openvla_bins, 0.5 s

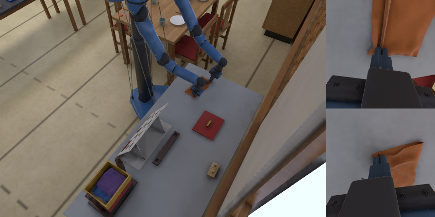R 261 -111 1923, -5 36 93, -74 -64 20, 2. L 411 -245 2017, -24 52 82, -70 -68 23, 2. Base. Camera 1531, 0 -58 -82

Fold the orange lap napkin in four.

131 131 126 116 130 127 48 132 131 127 124 134 122 47 128 128 128
